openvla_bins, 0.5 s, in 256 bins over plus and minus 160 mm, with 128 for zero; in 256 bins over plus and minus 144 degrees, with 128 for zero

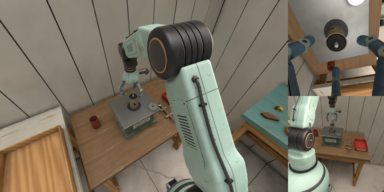R -67 -29 749, 1 69 72, -20 71 -67, 90, tips 0 -53 146, 46 27 147, -46 27 147. Base. Camera 820, 0 -69 -73

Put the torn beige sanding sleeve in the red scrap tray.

129 146 146 128 127 128 142 128 134 128 124 125 128 132 126 128 128 128 128
